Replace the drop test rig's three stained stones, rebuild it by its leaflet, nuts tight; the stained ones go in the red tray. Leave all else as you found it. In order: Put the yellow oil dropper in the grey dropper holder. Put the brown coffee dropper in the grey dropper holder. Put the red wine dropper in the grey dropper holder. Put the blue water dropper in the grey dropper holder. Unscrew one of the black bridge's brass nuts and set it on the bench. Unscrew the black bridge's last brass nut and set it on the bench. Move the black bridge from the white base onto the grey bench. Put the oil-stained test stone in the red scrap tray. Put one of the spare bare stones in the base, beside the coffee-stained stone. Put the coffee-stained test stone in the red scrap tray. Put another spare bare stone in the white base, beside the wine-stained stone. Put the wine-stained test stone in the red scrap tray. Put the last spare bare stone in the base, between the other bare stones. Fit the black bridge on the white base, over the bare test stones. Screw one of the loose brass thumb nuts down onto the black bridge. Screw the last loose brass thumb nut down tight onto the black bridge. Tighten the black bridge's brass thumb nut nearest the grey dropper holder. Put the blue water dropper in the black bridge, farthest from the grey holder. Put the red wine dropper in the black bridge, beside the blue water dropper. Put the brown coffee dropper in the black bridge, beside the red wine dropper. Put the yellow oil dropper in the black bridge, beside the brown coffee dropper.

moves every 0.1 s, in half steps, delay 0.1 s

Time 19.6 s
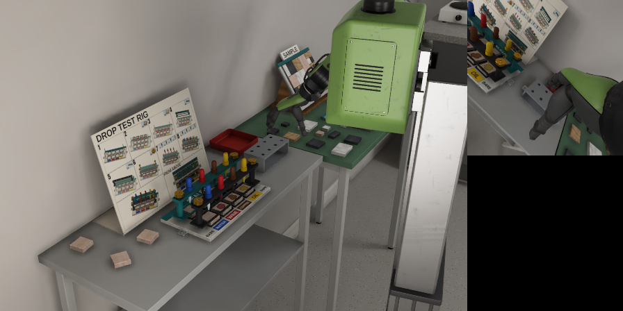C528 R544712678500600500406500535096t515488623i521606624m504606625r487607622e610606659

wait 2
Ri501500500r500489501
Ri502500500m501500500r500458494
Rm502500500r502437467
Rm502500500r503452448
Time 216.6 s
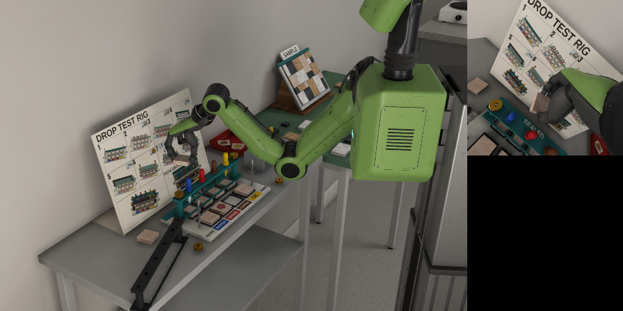C528 R464706627500600500409500542039t515518624i524571625m506573625r490543556e541705614

R500498500500500500500 B500500424
B500500419
R502498502 B500500416
B500500415
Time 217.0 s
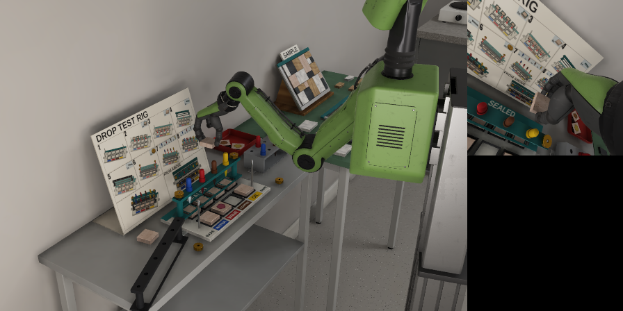C528 R484706655500600500420500561039t515518624i524571625m506573625r490543556e555705625

R502500500 B501500415
B501500417
B500500419
B500500425
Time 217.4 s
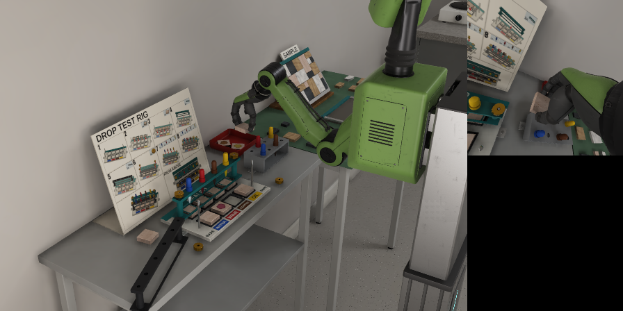C528 R512706680500600500437500578039t515518624i524571625m506573625r490543556e575705634

B500500431
R500498498 B500500438
B500500446
Rt500518497m499491497 B500500456
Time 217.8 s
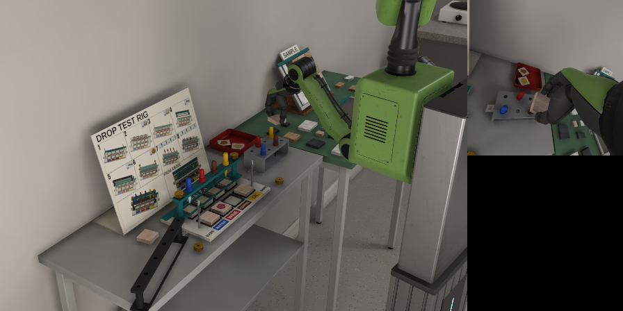C528 R539706694500600500453500588039t515518624i524571625m506573625r490543556e592705637

R498500500 B500500466
B500500477
B500500488
R498498500 B496500496
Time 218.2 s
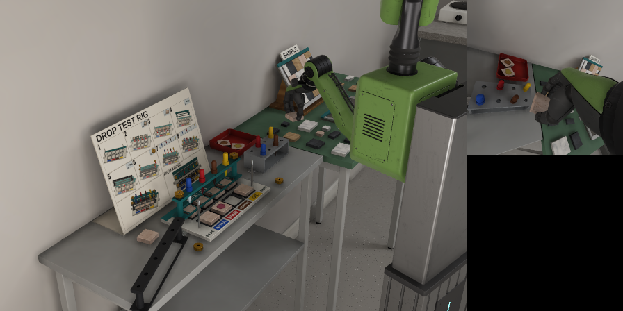C528 R552706699500600500461500592039t515518624i524571625m506573625r490543556e602705637

B485500500
R500498498 B470500501
B456500502
B445500502
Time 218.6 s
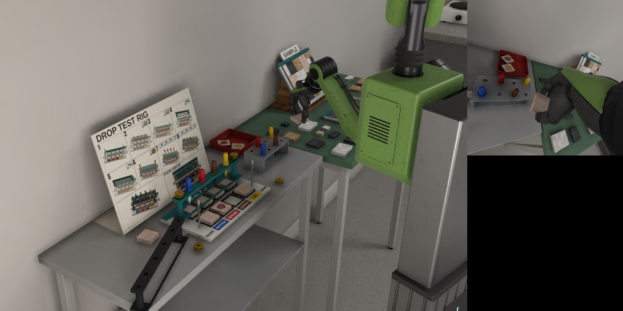C528 R557707694500600500462501592039t515518624i524571625m506573625r490543556e606705633

B439500501
B437500501
B439500501
B445500501
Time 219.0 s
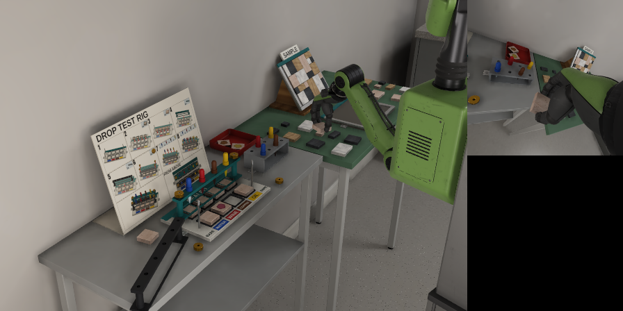C528 R573706674500600500461500592039t515518624i524571625m506573625r490543556e621705615

B456500500
B470500500
B485500500
B496500504
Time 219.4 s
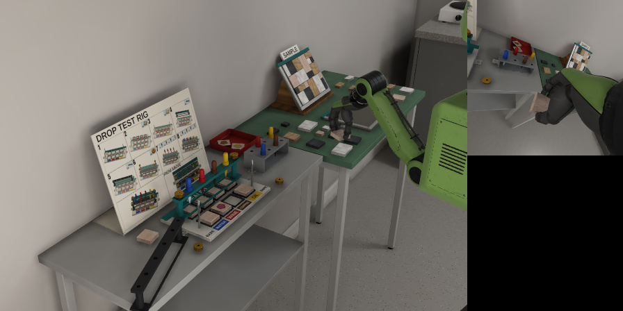C528 R584705661500600500461499592039t515518624i524571625m506573625r490543556e633705601

B501500512
B501500524
R498498496 B500500537
B500500548
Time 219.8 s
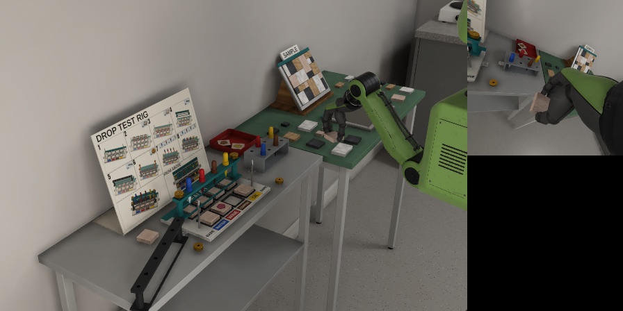C528 R577706659500600500457500590039t515518624i524571625m506573625r490543556e631705600

B500500557
B500500566
R498500500500498500500 B500500573
R498498498 B500500578
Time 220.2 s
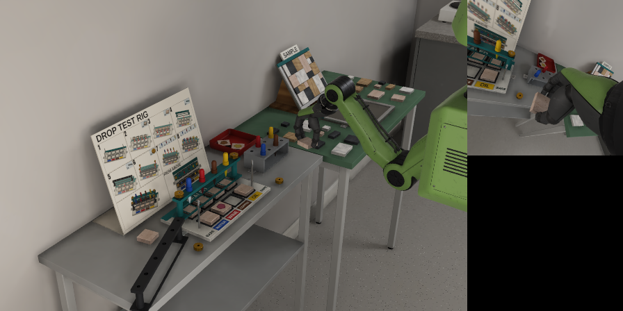C528 R553706648500600500442500582039t515518624i524571625m506573625r490543556e617705598

R498498498 B500500582
R498500500500500500500 B500500584
R500500500 B500500584
B500500582
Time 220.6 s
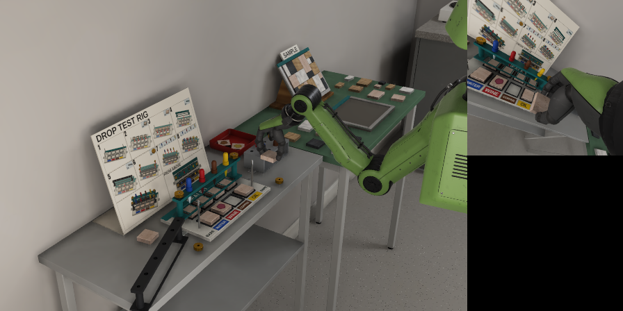C528 R523706625500600500425500566039t515518624i524571625m506573625r490543556e597705592

B500500579
B500500575
B500500568
B500500559
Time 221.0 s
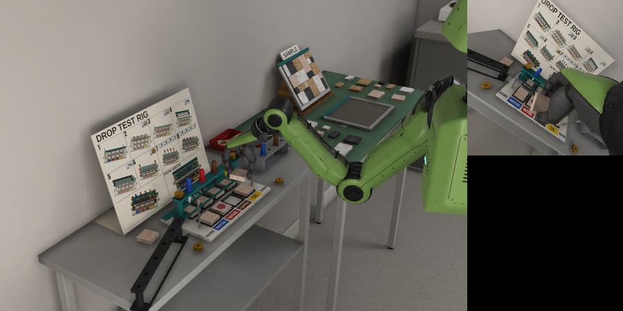C528 R501706598500600500412500547039t515518624i524571625m506573625r490543556e580705582

B500500549
B500500538
R502498502 B500500527
B500500516
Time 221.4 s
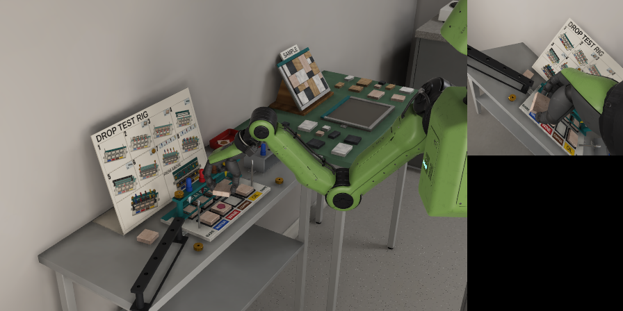C528 R490706580500600500406500535039t515518624i524571625m506573625r490543556e570705574

R502500502t499518496i499493499m501491497
hold
hold
hold
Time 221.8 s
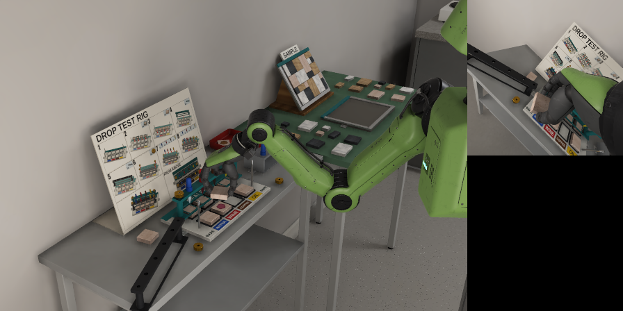C528 R489706578500600500406500534039t514518624i524571626m507574625r490543556e569705572

hold
R508510529502508500500
R515522559504518500500t502518497i499492498m499490497
R521532583506526500500
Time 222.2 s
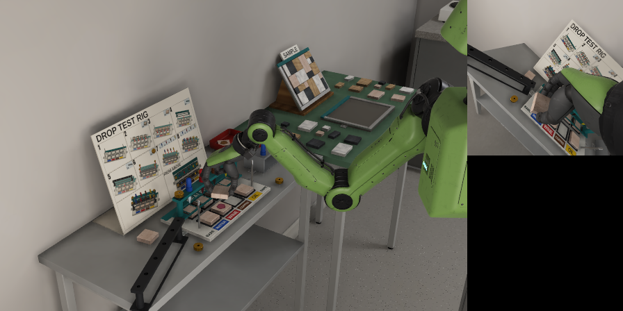C528 R490708581500600502407500537039t514518624i524571626m507574625r490543556e569705574

R523534589506526500500
R525536592508526500500
R525536594508526500500
R525536594508526500500
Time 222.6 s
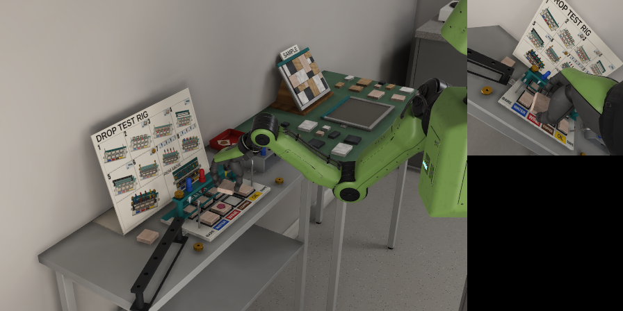C528 R495715599500600506416497554039t514518624i524571625m506574625r490543556e577706585

R525534594508526502500
R525536594508524502500
R523540587508520502500
R515556561506508500500
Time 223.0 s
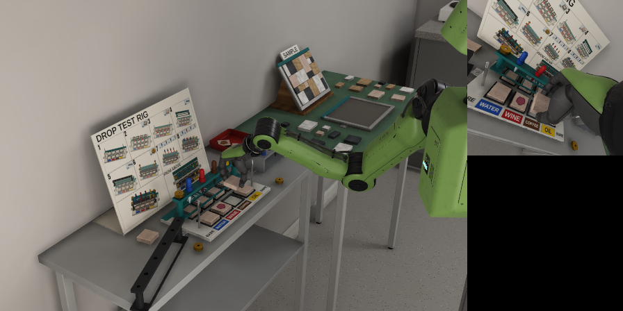C528 R500722619501599511427493568039t514518624i524571625m506574625r490543556e585704596

R506572534504498500500
R497570516502492500500
R492558508500492498500
R492532504
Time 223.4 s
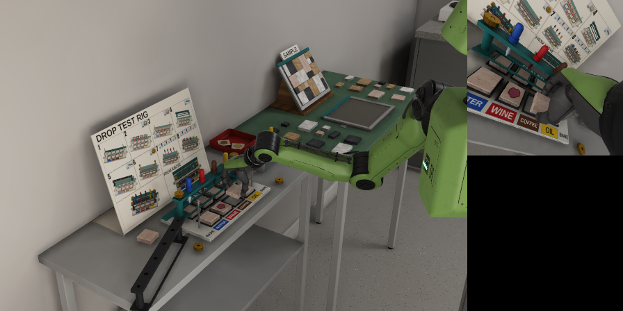C528 R500736626501599513426492567039t514518624i523571625m506574625r490543556e591705599

R498510502500498500500
R500498500
hold
hold
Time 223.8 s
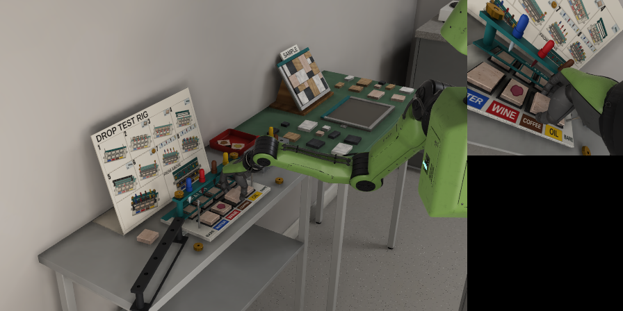C528 R500739626501599513425492566039t514518624i523571625m506574625r490543556e591705598

R500500500
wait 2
R496504502498502502500
R492510506496506504500t502518496
R492512504
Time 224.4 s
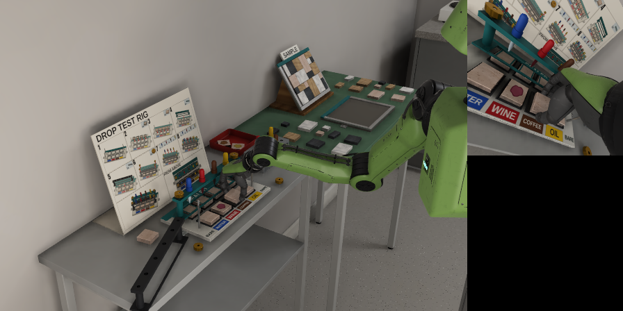C528 R499739626501599512426492567039t515518624i523571625m506574625r490543556e590705598

R496510502
R498506498500498502500
R500502496
R502500492
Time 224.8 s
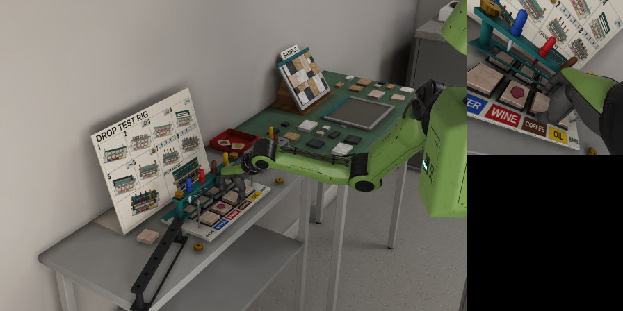C528 R498741627499599511426492567039t515518624i524572625m506574625r490543556e590705597

hold
R500500496500498500500
hold
hold
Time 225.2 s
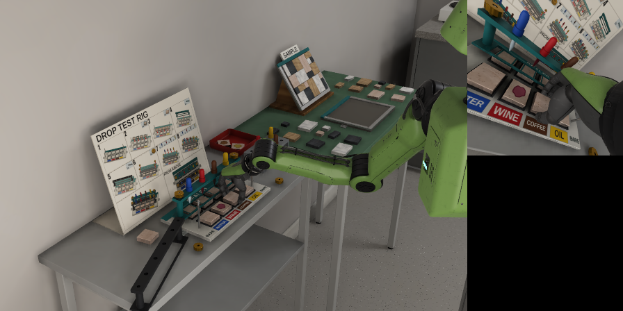C528 R498741626499599511426492567039t515518624i523572625m506574625r490543556e590706597

hold
Rt501509499i500496500m500495499
Rt501500500i500500501m500499500
R500498496t500498500i500501500m500501500
R500500498t500497500i500502499m500502500
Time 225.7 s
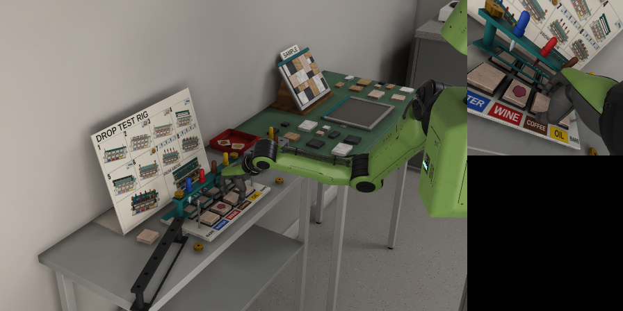C528 R498741626499599511426492566041t515518624i524573626m506575626r490543556e590706597

Rt500498500
hold
Rt500501500
Rt500501500
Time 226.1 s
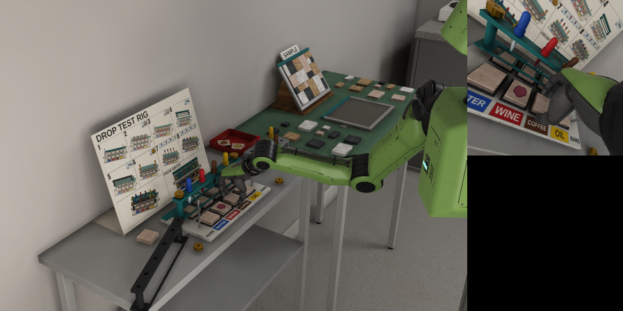C528 R498741625499599511426492566046t515515624i524575625m506577626r490543556e590706597

hold
hold
R506472498500506500500t500497500i500502500m500502500
R512446493500510500500
R515430477498510502500t500498500i500504500r500499502
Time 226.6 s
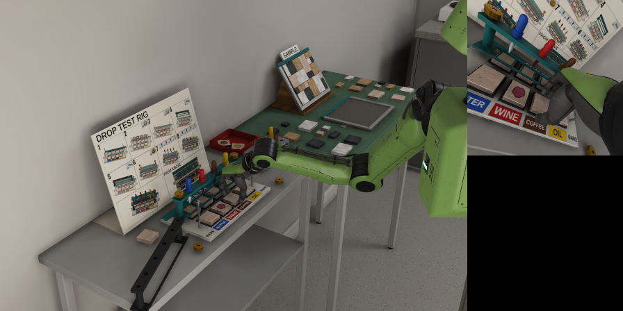C528 R499738625499599511427492568047t515515624i524576625m506578626r490543556e590706597

R514432459496508504500r500499505
R485442439492496502500r501497506
R456462429492484498500r500498506
R449502451496478494500r500499505
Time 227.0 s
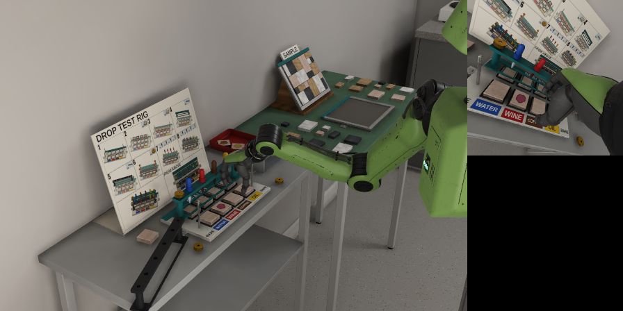C528 R499725616498600507428493569050t515514624i524579625m506579626r490540562e589705597

R461544482500478492500t500501500
R476570503502484496500
R483572509500490500500
R490562507500494500500
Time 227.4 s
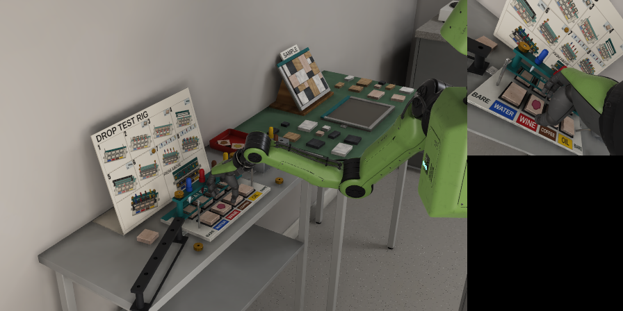C528 R491734612501600507420496559050t515514624i524579625m506579626r490540566e582706590

R494546504500496500500
R496526502
R500510502
Rm500502500
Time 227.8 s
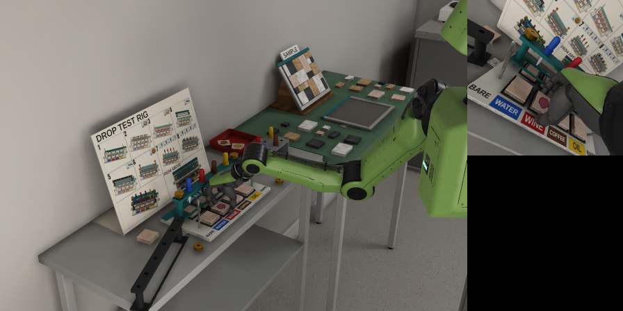C528 R490742613501600507418496557049t515514624i524579625m506578625r490540566e583707589

hold
Rt500504500i500496500m500500499
Rt500505500i500495500m500499500
Rt500505500i500495500m500500501
Rt500504500i500501500m500501500
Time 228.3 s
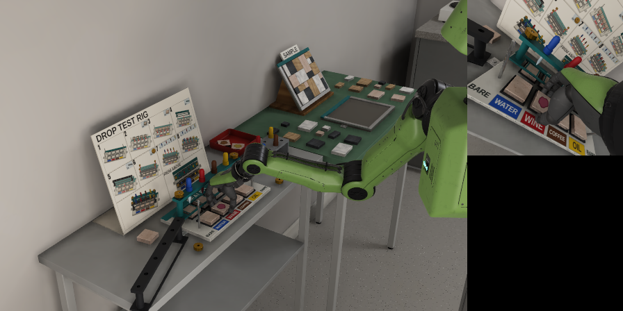C528 R490742613500600507418496557045t515517624i524577625m506578625r490540566e583707589

Rt500504500m500501500
Ri499497500m500498500
Rt501509498i499493499m500494499r500500498
Rt501515497i499490499m499491498r500500497
Rt501516497m499491498
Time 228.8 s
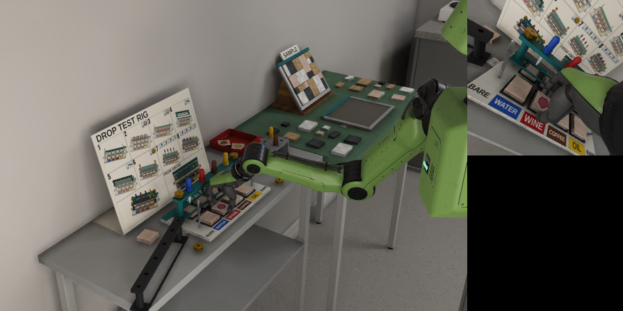C528 R490742613500600507418496557041t515521624i524576625m507577625r490540564e583707589

Ri499490499m499490498r500500497
Rt502516496r500500497
hold
Rm500492498r500501497
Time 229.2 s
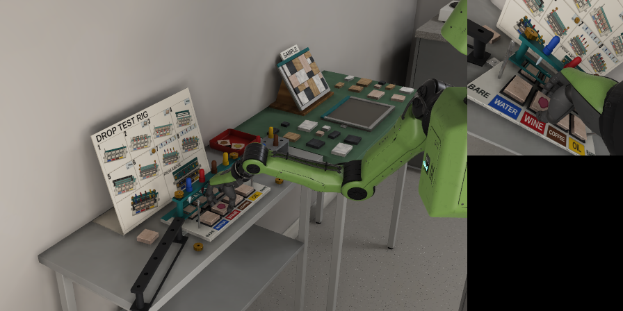C528 R490742613500600507418496557039t515521624i523575626m506576625r490540561e583707589

R500500498
R502484498
R502460496500504500500r500501498
R506430494500506500500
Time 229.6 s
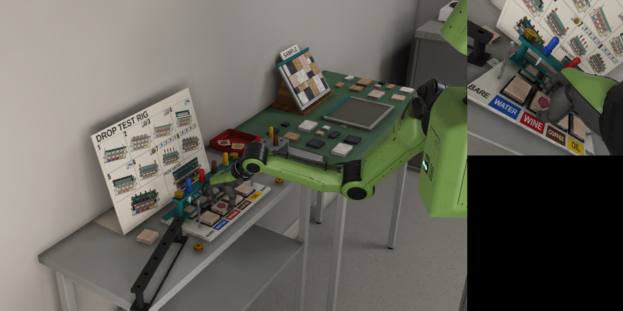C528 R490740613501600507418497558039t515522624i523575626m506576625r490541558e583707589

R512414495500510502500
R523420511500520502500t501516497r500501499
R534440532498528502500
R541460546498534502500
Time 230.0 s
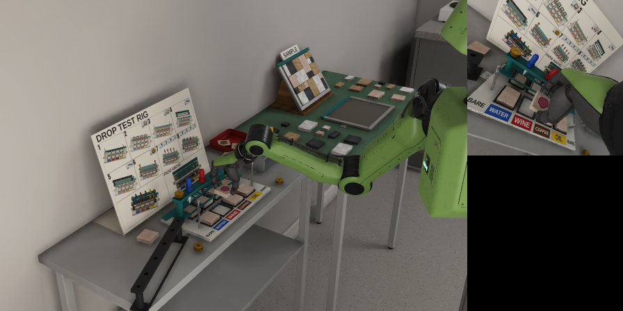C528 R494725614500600507425496566039t515521624i523575626m506575625r490543556e582705592

R543474551498538502500
R541480550496538502500
R535480550498538500500
R529482556498538500500
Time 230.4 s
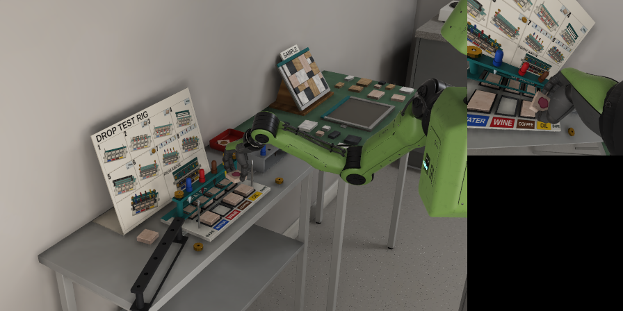C528 R502719624500600505445496583039t515521624i523575626m506575625r490543556e585701600

R523482561498538502500
R516482569498538502500
R509480579498538500500
R503478592498538500500
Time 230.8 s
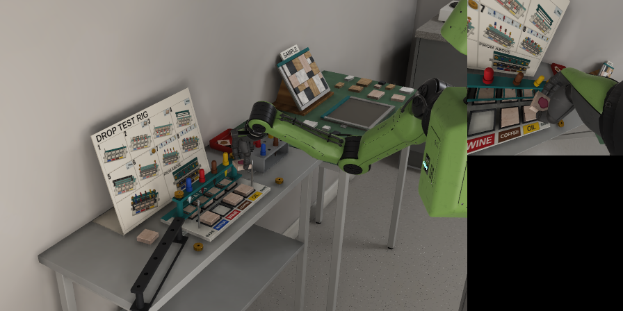C528 R506716637500600503469498595039t515521624i523575626m506575625r490543556e584696606

R498478602498534500500
R498480596498526500500
R502482578498518500500
R501488544t500517496
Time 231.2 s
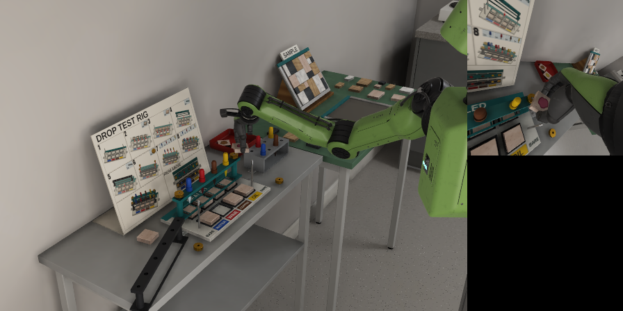C528 R506712656501600500491500600039t515521624i523575626m506575625r490543556e577687611

R503494516
R502498500502500502500
hold
R500500500
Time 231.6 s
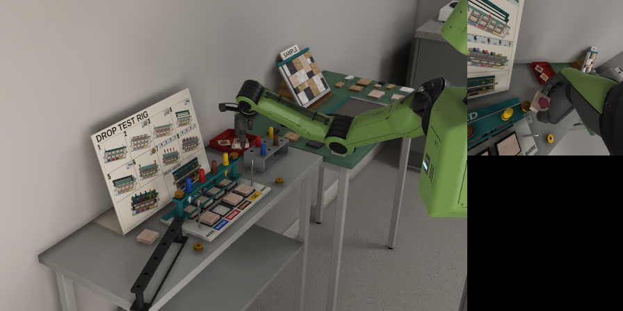C528 R506711660500600500493500600039t514521624i523575626m506575625r490543556e576684613

hold
B499500492
B498500478
R504498500 B496500461
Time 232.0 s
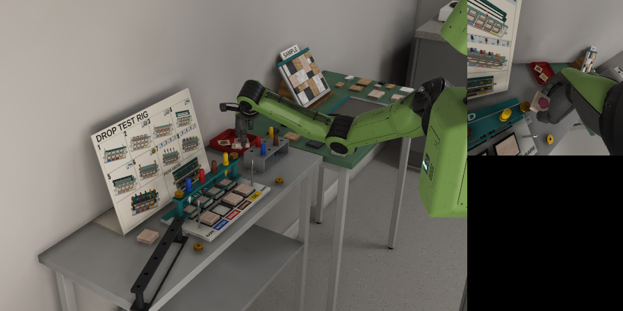C528 R508711662500600500494500600039t514521624i523575626m506575625r490543556e577684613

R506498502500500500500 B495500447
B493500435
R502500502 B493500428
B492501424
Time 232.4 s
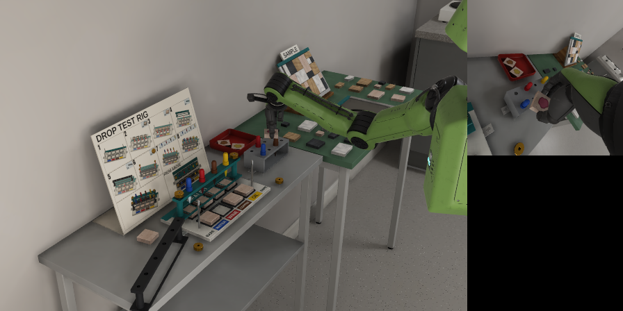C528 R536711679500600500510500599039t514521624i523575626m506575625r490543556e593684620

B492501425
R500498498 B493500430
B494500439
B495500450
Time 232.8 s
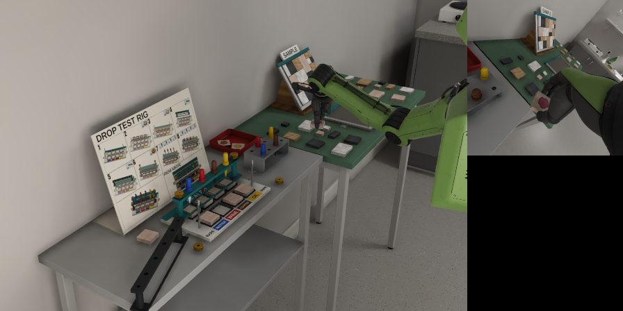C528 R576711695500600500530500595039t514521624i523575626m506575625r490543556e620684625

B496500465
R498498498 B498500481
R496498498 B503500496
R494500498 B513500505
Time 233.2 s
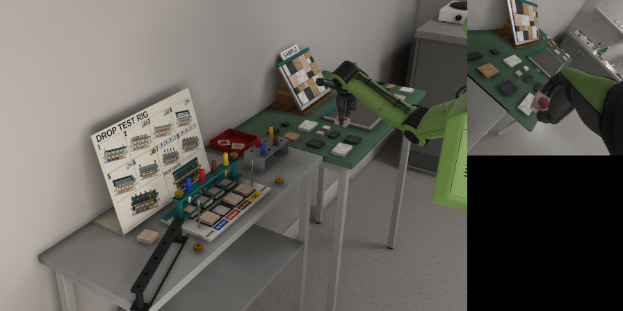C528 R593711700500600500539500592039t514521624i523575626m506575625r490543556e634684626

Rt502516497 B526500512
B538501517
B549501521
R496502500 B559501523
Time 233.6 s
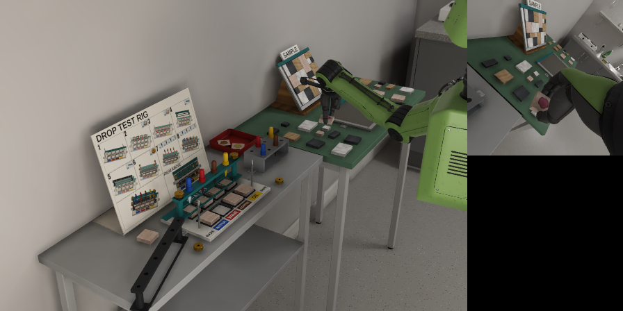C528 R576711703500600500535500594039t514521624i523575626m506575625r490543556e623684630

B565502525
B568502528
R496500500 B568502527
B566502524
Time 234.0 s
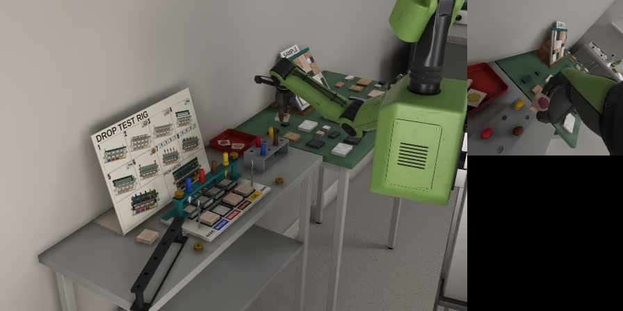C528 R538711710500600500528500596039t514521624i523575626m506575625r490543556e591684640

B561501524
B553501520
B543501516
R504496498 B531501513
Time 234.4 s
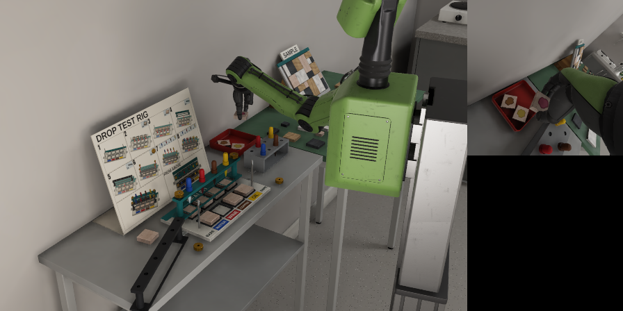C528 R504711714500600500522500598039t514521624i523575626m506575625r490543556e561684648

B518500506
hold
hold
hold
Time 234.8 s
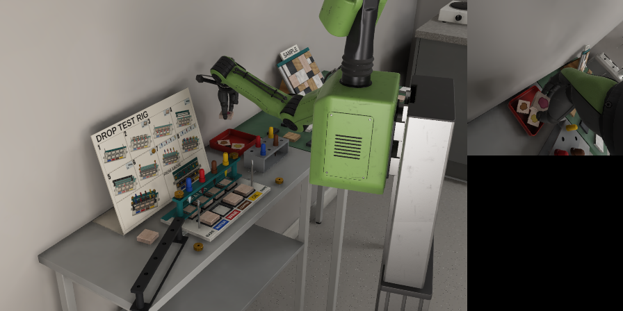C528 R495711715500600500520500598039t514521624i523575626m506575625r490543556e549684650

hold
hold
hold
hold
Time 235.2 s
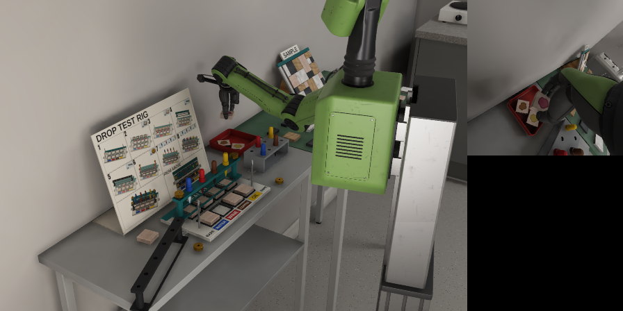C528 R495711715500600500520500598039t514521624i523575626m506575625r490543556e550684650

hold
R511526519502498498500
R520556537502496496500
R529578552502492494500
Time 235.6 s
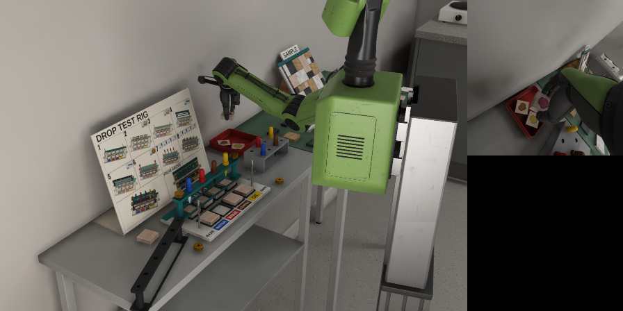C528 R497714717501600501520499598039t514521624i523575626m506575625r490543556e550684650

R531580556502488494500
R529574552504486494500
R524560541504486496500
R515534525
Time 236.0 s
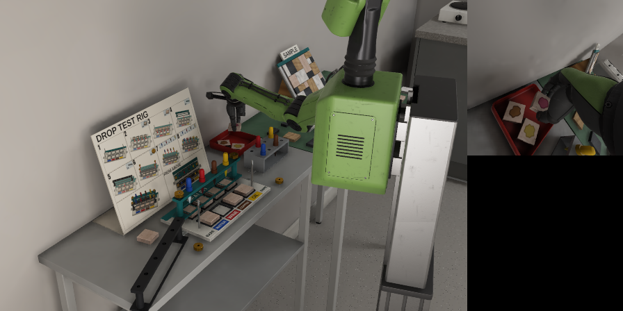C528 R502730728505600503511497599039t514521624i523575626m506575625r490543556e551685650

hold
hold
hold
hold
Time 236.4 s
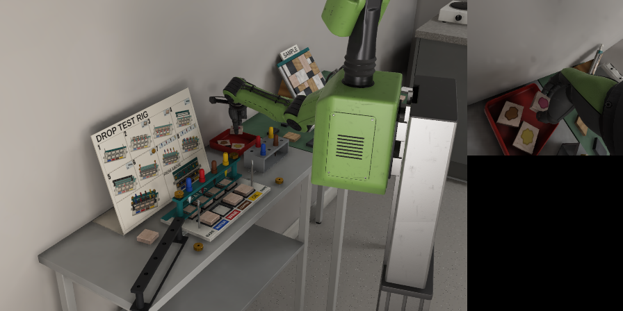C528 R504733730506600504509496600039t514521624i523575626m506575625r490543556e552684650

hold
R498514496500494498500
R496528492502490498500
R498534494502492500500
R500528502502494500500
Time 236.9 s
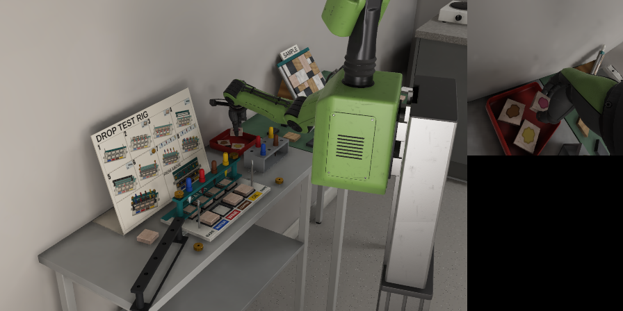C528 R503736729506600504506495600039t514521624i523575626m506575625r490543556e552686650

R500520504500496500500
R498514502500496500500
R492510502500494500500
R484510501500490500500
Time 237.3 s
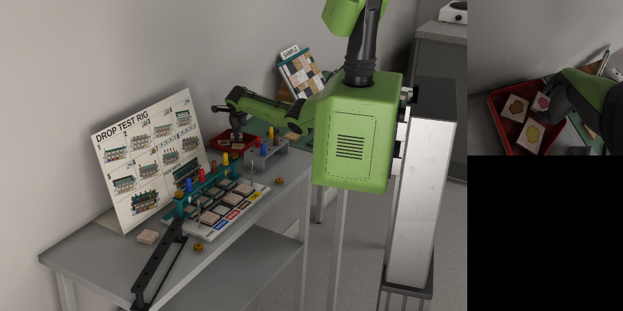C528 R503741730506600505502495600039t514521624i523575626m506575625r490543556e552686649

R480512503500486500500
R480512505500488500500
R488508503500492500500
hold
